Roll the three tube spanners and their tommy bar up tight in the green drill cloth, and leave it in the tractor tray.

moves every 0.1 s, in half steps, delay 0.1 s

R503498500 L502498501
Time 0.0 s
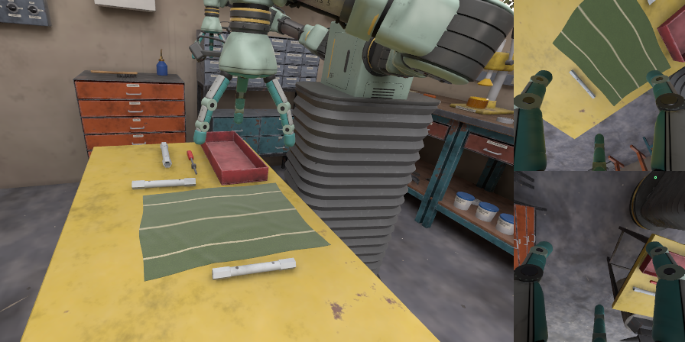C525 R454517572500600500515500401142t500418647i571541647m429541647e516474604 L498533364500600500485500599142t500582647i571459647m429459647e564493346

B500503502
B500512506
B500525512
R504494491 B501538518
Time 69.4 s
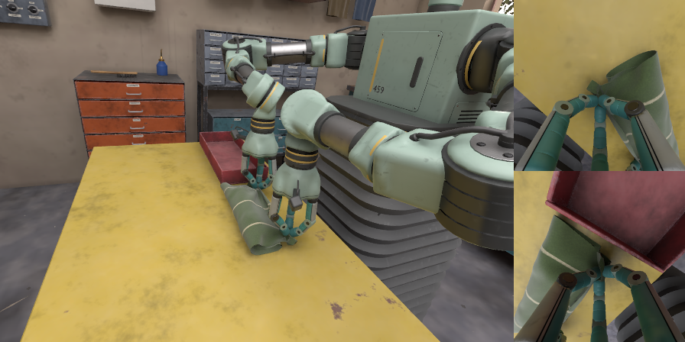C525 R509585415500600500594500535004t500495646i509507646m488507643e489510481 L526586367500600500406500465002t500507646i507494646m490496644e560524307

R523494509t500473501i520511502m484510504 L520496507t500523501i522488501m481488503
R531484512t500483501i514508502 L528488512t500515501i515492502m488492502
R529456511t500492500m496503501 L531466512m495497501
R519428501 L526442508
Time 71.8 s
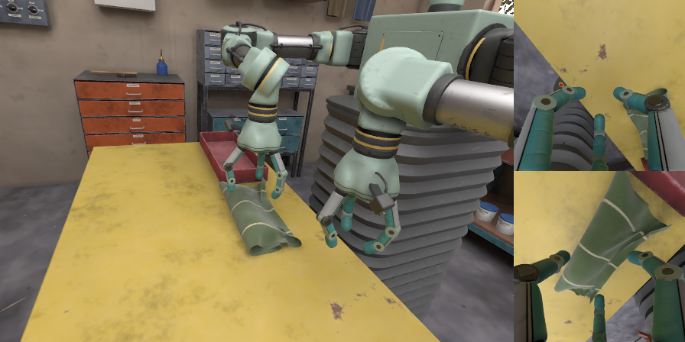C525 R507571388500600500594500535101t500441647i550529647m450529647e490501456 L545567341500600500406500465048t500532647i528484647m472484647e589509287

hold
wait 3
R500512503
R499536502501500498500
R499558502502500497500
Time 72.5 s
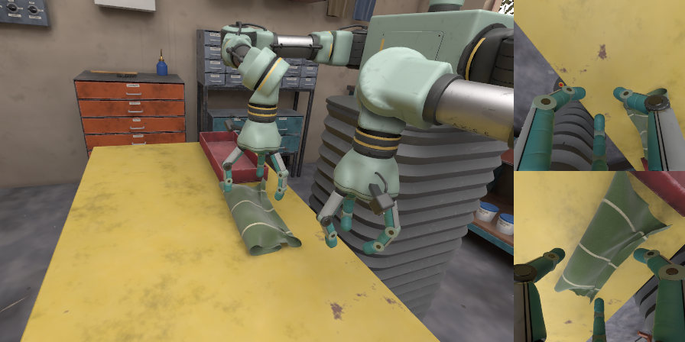C525 R506571388500600500594500535111t500436647i555532647m445531647e490501456 L545567341500600500406500465048t500532647i528484647m472484647e589509287

R499566502
R499566502
R500562503
R502550501
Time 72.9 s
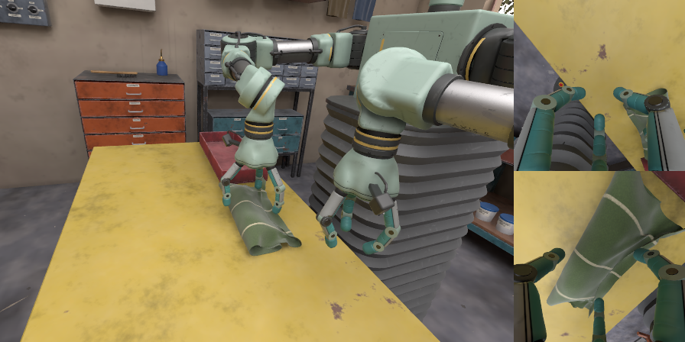C525 R506581388502600501594498535111t500436647i555532647m445531647e491508455 L545567341500600500406500465048t500532647i528484647m472484647e589509287

R502532504
hold
hold
Rm500501500
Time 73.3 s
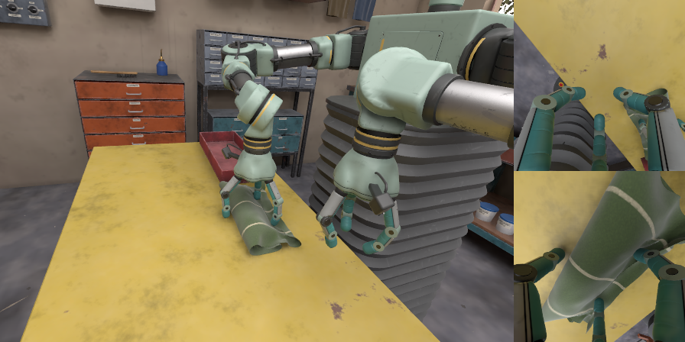C525 R506588388501600501594498535111t500436647i555532647m445531647e491512455 L545567341500600500406500465048t500532647i528484647m472484647e589509287

R502498501
hold
Rt500511500
Rt500523501
Rt500512504
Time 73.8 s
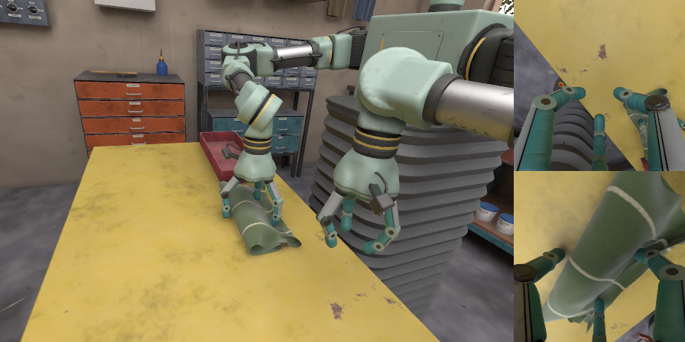C525 R506588388502600501594498535110t500438647i555532647m445532647e491512455 L545567341500600500406500465048t500532647i528484647m472484647e589509287

Rt500512503
Rt500512503
Rt500517500
Rt500521498
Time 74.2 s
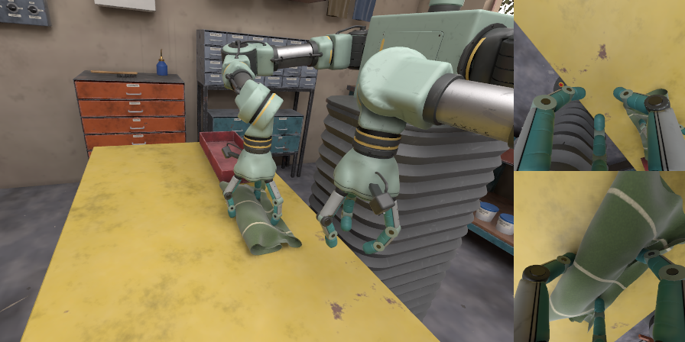C525 R506587388501600500594499535100t500453650i555533647m445532647e491512455 L545567341500600500406500465048t500532647i528484647m472484647e589509287

Rt500520497
hold
Rt500515497
Ri500496500m500497500
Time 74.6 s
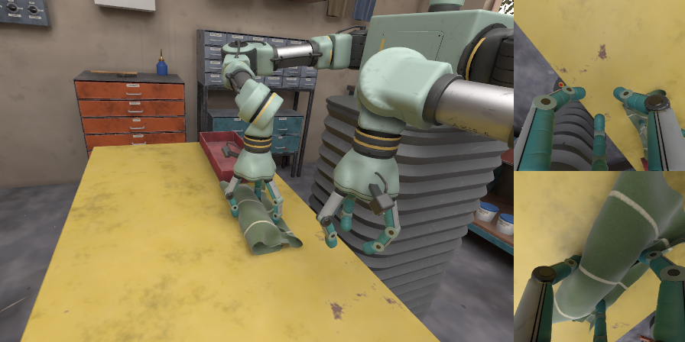C525 R505587388500600500594500535097t500462651i556536647m445535647e491512455 L545567341500600500406500465048t500532647i528484647m472484647e589509287

hold
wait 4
R505502506
R505498506
R505496506
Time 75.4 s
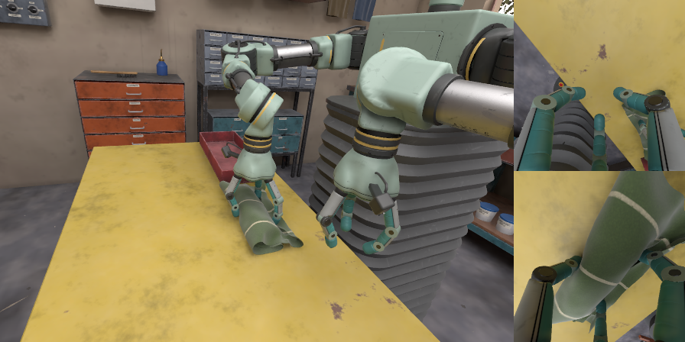C525 R506587388500600500594500535097t500463651i556537646m445536646e491512455 L545567341500600500406500465048t500532647i528484647m472484647e589509287

R504494505t500514497
Rt500516496
Rt500517496
R502496501t500515496
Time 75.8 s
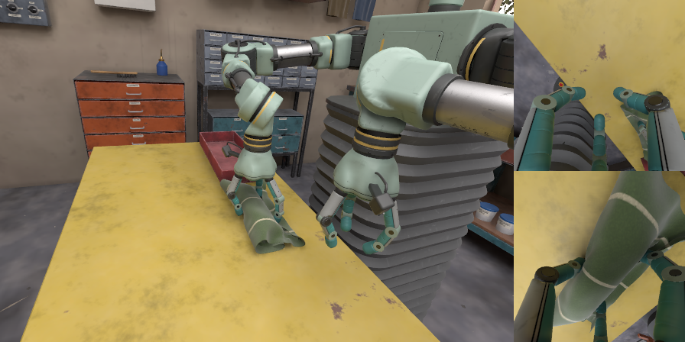C525 R506587388502600501594498535092t500472649i556536646m444535646e491512455 L545567341500600500406500465048t500532647i528484647m472484647e589509287

Rt500510497
hold
hold
R500496503
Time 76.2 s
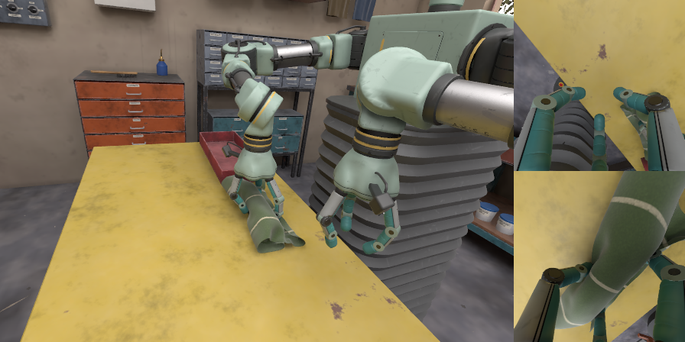C525 R506587388502600501594498535083t500481647i556534646m444534646e491511455 L545567341500600500406500465048t500532647i528484647m472484647e589509287

hold
R499494504
hold
hold
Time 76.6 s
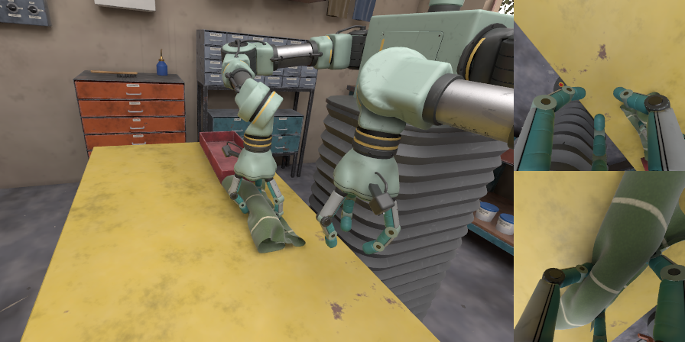C525 R506587388501600501594498535083t500482646i556534646m444534646e491511455 L545567341500600500406500465048t500532647i528484647m472484647e589509287

hold
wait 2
Rt500506498
Rt500514497
Rt500514497
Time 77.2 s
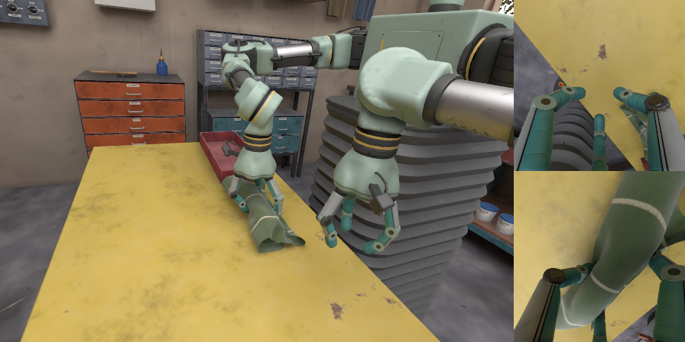C525 R506586388501600501594498535082t500483646i556534646m444534646e491511455 L545567341500600500406500465048t500532647i528484647m472484647e589509287

Rt500514496
Rt500516494
Rt500517493
hold
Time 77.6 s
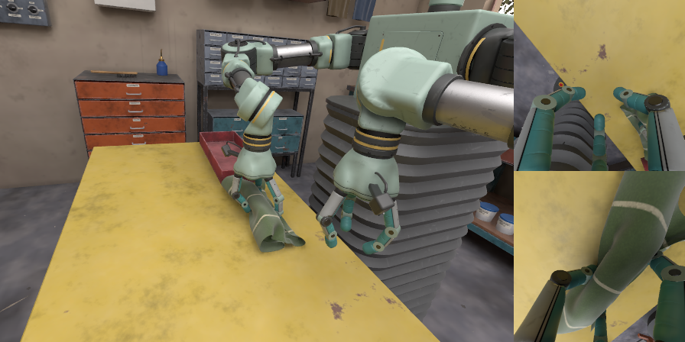C525 R506587388501600501594498535079t500490647i556536646m444536646e491511455 L545567341500600500406500465048t500532647i528484647m472484647e589509287

hold
hold
hold
hold
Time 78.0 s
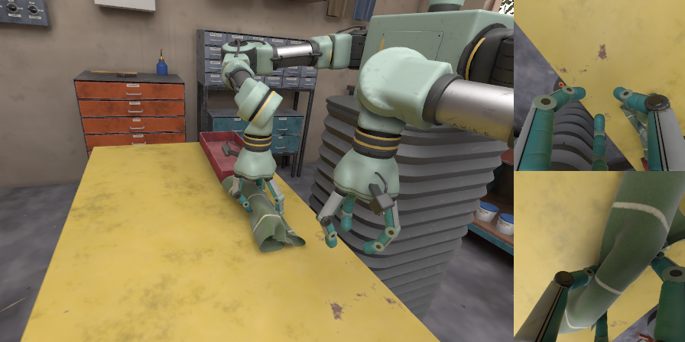C525 R506587388501600501594498535080t500492647i556539646m444539646e491511455 L545567341500600500406500465048t500532647i528484647m472484647e589509287

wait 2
R500494503
R500490503
R500486503
R502484504
hold
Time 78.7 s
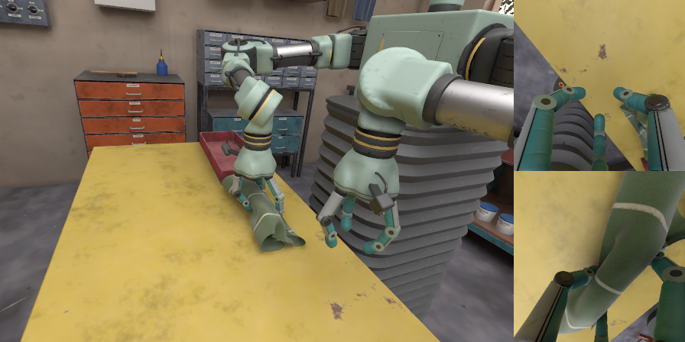C525 R506586388501600501594498535080t500492647i556539646m444539646e491511455 L545567341500600500406500465048t500532647i528484647m472484647e589509287

hold
R502496501
R502494501
hold
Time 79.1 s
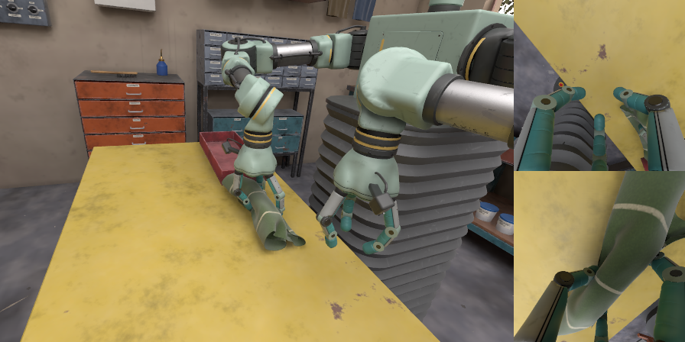C525 R506585388501600501594498535080t500492647i556539646m444539646e491510455 L545567341500600500406500465048t500532647i528484647m472484647e589509287

hold
hold
hold
R502498501
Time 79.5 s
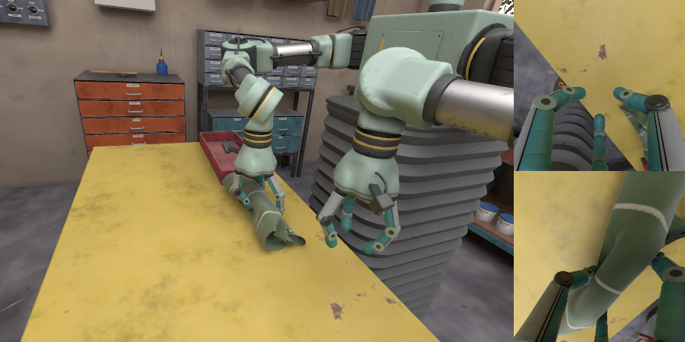C525 R506585388501600501594498535080t500492647i556539646m444539646e491510455 L545567341500600500406500465048t500532647i528484647m472484647e589509287

hold
hold
hold
R502496504
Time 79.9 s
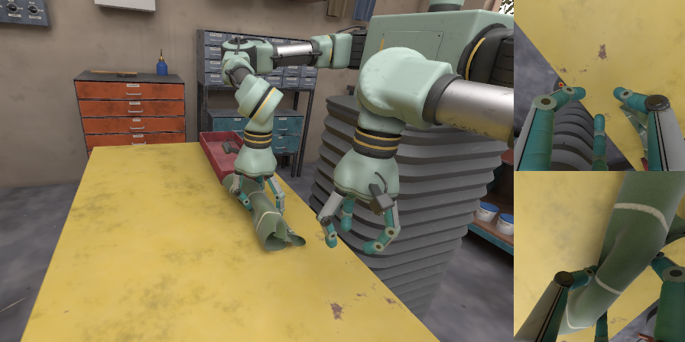C525 R506585388501600501594498535080t500492647i556539646m444539646e491510455 L545567341500600500406500465048t500532647i528484647m472484647e589509287

hold
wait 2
Rt500518490
Rt500521487
hold
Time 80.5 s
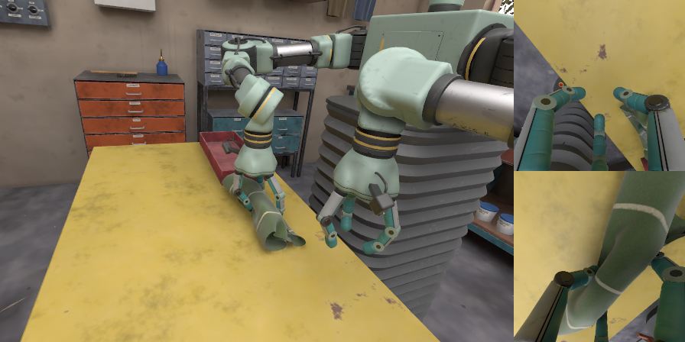C525 R506585388501600501594498535079t500493647i556539646m444539646e491510455 L545567341500600500406500465048t500532647i528484647m472484647e589509287

hold
hold
hold
hold
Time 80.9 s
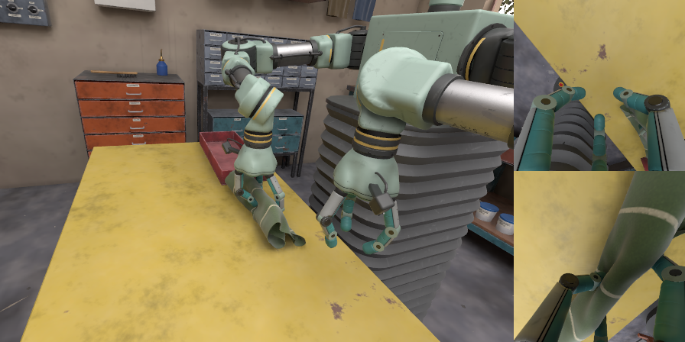C525 R506585388501600501594498535077t500505640i556537646m444537646e491510455 L545567341500600500406500465048t500532647i528484647m472484647e589509287

hold
hold
hold
hold
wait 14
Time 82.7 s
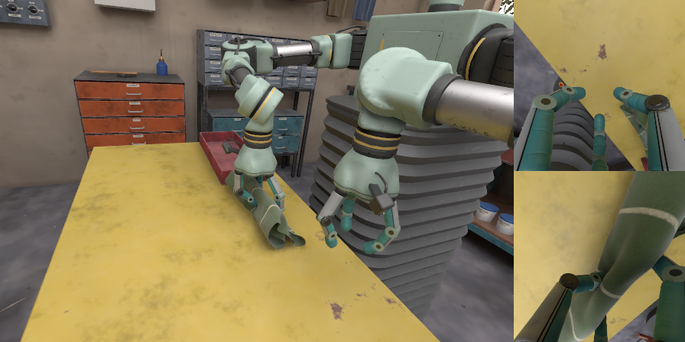C525 R506585388501600501594498535077t500505640i556537646m444537646e491510455 L545567341500600500406500465048t500532647i528484647m472484647e589509287

hold
R502474501
R500452503
R499430504499500502500
R498422510497500505500
R492414521493500517500
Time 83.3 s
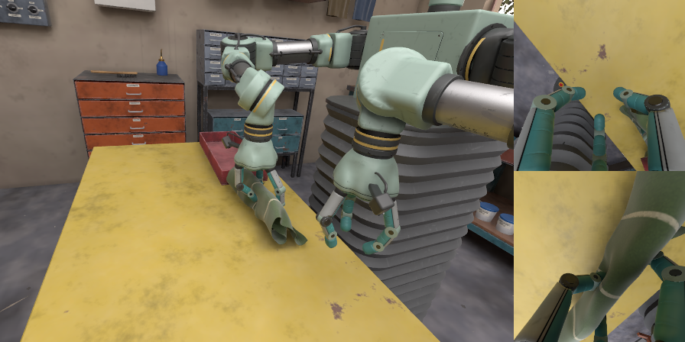C525 R506580388501600501594499535077t500505640i556537646m444537646e491507455 L545567341500600500406500465048t500532647i528484647m472484647e589509287

R483412535489500529500
R476414544487500540500
R473422549485500543500
R479444537487500532500
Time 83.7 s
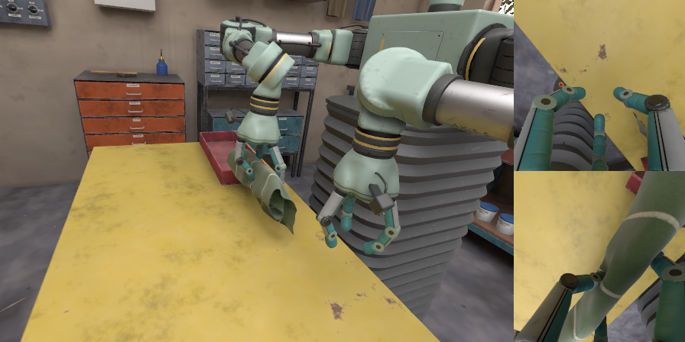C525 R503567392489599496593512535077t500505640i556537646m444537646e489497461 L545567341500600500406500465048t500532647i528484647m472484647e589509287

hold
L502498501
R500494503
hold
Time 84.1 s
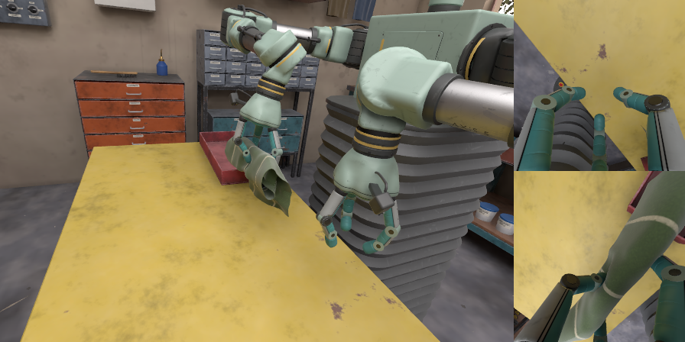C525 R500560396475596490590527534077t500507639i556536646m444535646e489491466 L545567341500600500406500465048t500532647i528484647m472484647e589509287

hold
hold
hold
hold
hold
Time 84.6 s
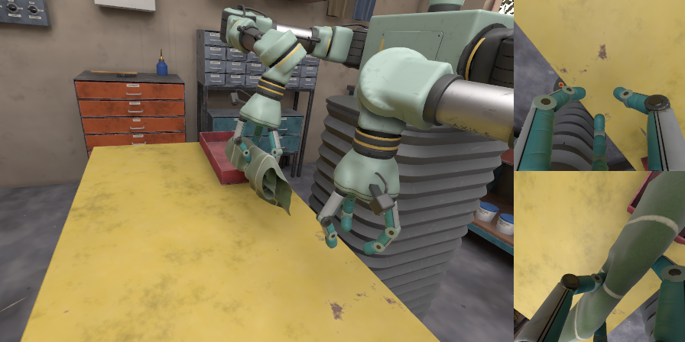C525 R500560396475596490590527534077t500507638i556536646m444535646e489491466 L545567341500600500406500465048t500532647i528484647m472484647e589509287

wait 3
R475494539498500506500
R450490575498500510500
R426488609495502514500
R419486619494502515500
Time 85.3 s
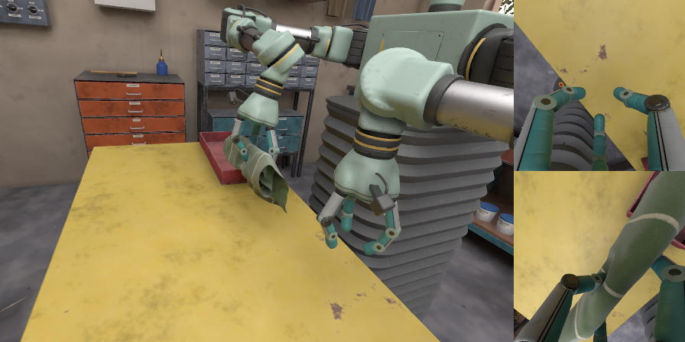C525 R497560400472596490590529534077t500507638i556536646m444535646e489490471 L545568340500600500406500465048t500532647i528484647m472484647e589509287

R418488621494502515500
R418488618496502517500
R419488617496500517500
R420490615497500515500
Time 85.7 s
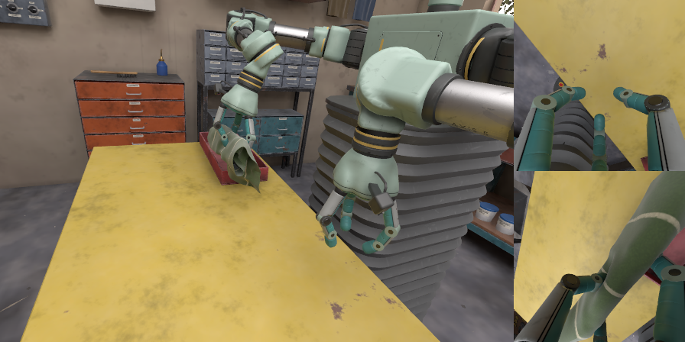C525 R483559419465593487587538532077t500508638i556536646m445535646e491490494 L545567341500600500406500465048t500532647i528484647m472484647e589509287

R419496617496502512500
R419502617498502510500e553514617
R419512617497502508500e555518607
R424520613e552518590
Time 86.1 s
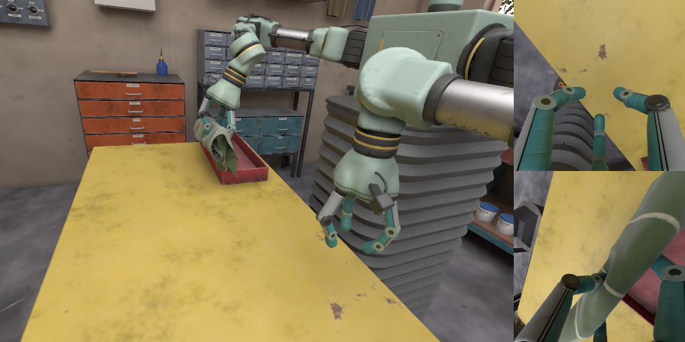C525 R470558437458589485584545530077t500508638i556536646m445535646e498492515 L545567341500600500406500465048t500532647i528484647m472484647e589509286

R445534603e548524578
R472544590e541530560
R517548570e538528551
R554540552e537524545
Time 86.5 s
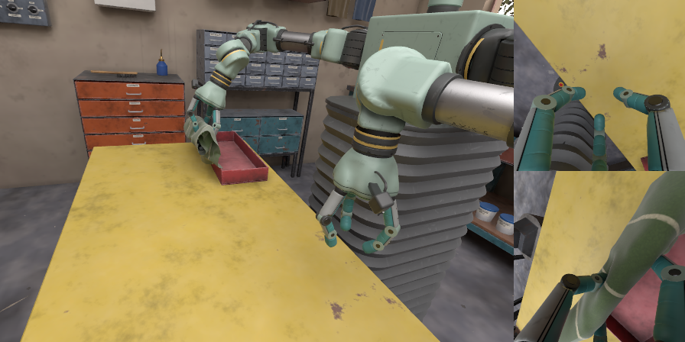C525 R459564454456589484583547530077t500508638i556536646m445535646e506495528 L545567341500600500406500465048t500532647i528484647m472484647e589509286

R583526538e538518543
R596514533e538510543
R599508533501500498500e539510539
R595512532502500494500e535508534
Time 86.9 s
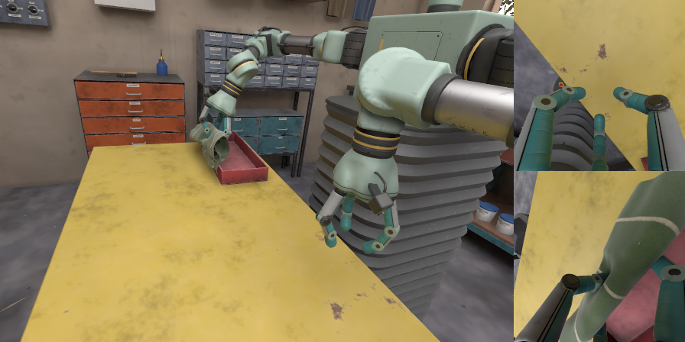C525 R468570461456588484583547530077t500508638i556535646m445535646e513499536 L545567341500600500406500465048t500532647i528484647m472484647e589509286

R585524528504500488500e524508524
R570538522507500483500
R552546517509500477500
R536550511512500469500
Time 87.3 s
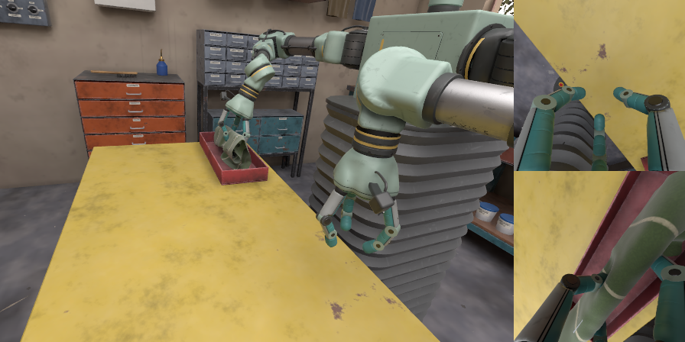C525 R482573466460590486585543530077t500508638i556536646m445535646e518500541 L545567341500600500406500465048t500532647i528484647m472484647e589509287

R523550506514500463500
R514546505513500460500
R508534503509500470500
R505524503505500482500
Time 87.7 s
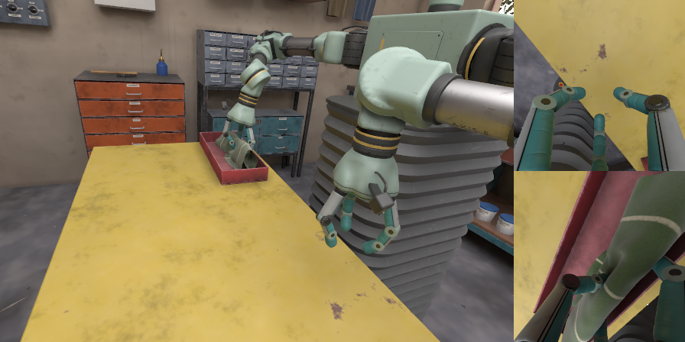C525 R487581468476597492591525533079t500509637i556537646m445538646e514501538 L545567341500600500406500465048t500532647i528484647m472484647e589509287

hold
hold
hold
hold
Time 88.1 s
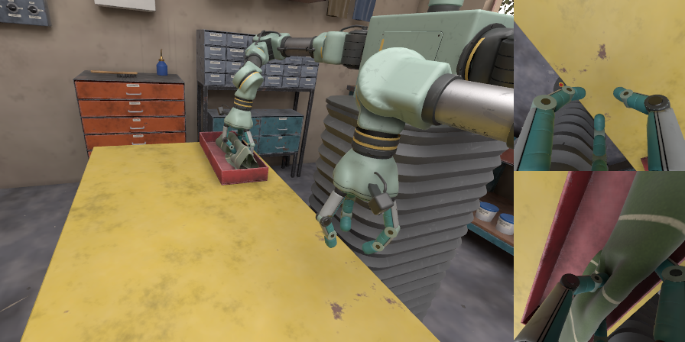C525 R488585468484599494593517533079t500507638i557537646m444537646e512502536 L545567341500600500406500465048t500532647i528484647m472484647e589509287

hold
Rt500495505
Rt500489503
Rt500489502
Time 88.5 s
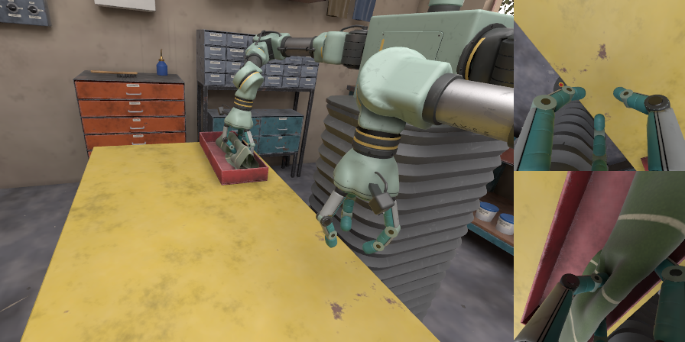C525 R488584468484599494593517533078t500506639i557537646m444536646e512502536 L545567341500600500406500465048t500532647i528484647m472484647e589509287

Rt500490501
Rt500486503
Rt500484504
R501498498t500484504
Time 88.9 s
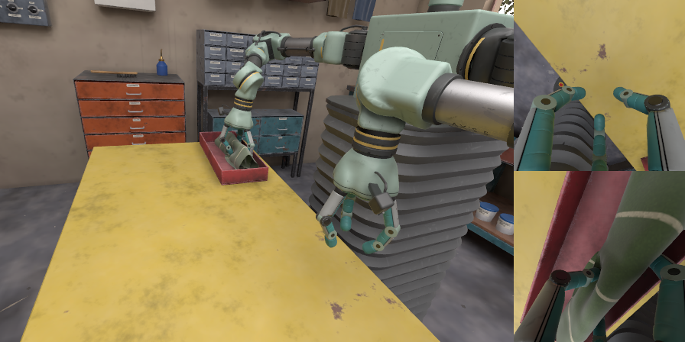C525 R488585468484599494593517533076t500492643i556533646m444533646e512502536 L545567341500600500406500465048t500532647i528484647m472484647e589509287

Rt500483503
Rt500483502
Rt500483501
Rt500483500
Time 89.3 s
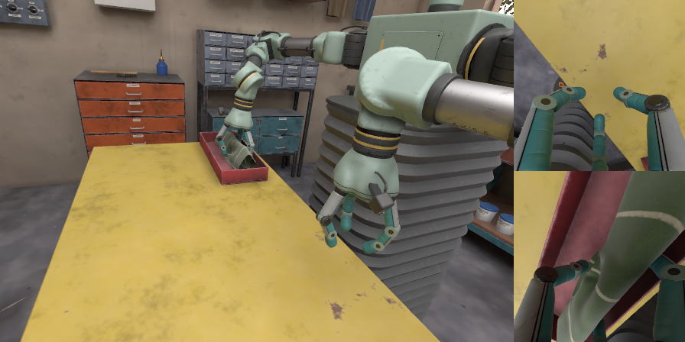C525 R488585468484599494593517533090t500470647i556533646m444533646e512502536 L545567341500600500406500465048t500532647i528484647m472484647e589509287

Rt500485499
hold
hold
Rt500498500
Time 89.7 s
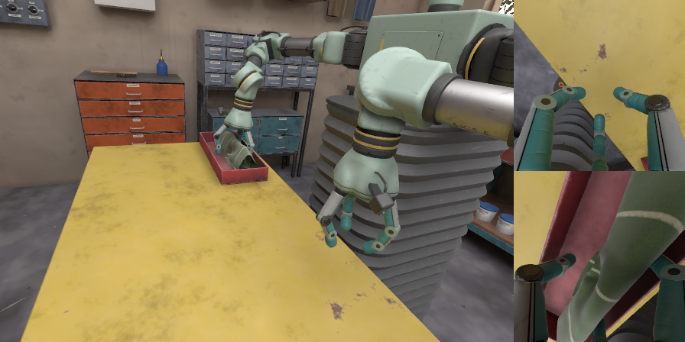C525 R488585468484599494593517533103t500451647i556533646m444533646e512502536 L545567341500600500406500465048t500532647i528484647m472484647e589509287

hold
R501500498
hold
hold
hold
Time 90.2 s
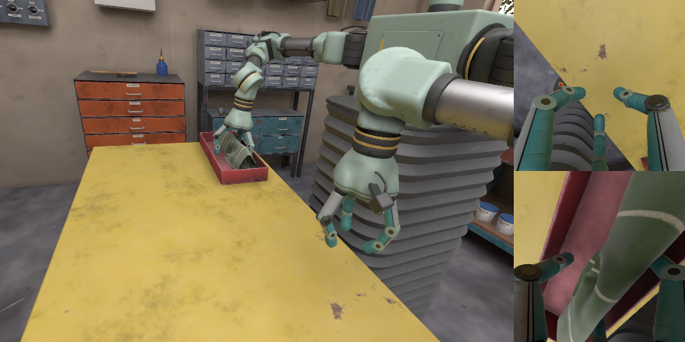C525 R488585468484599494593517533104t500450647i556533646m444533647e512502535 L545567341500600500406500465048t500532647i528484647m472484647e589509287

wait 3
R503476500
R503454500
R503432500
R504424501e508464510 Le496500502
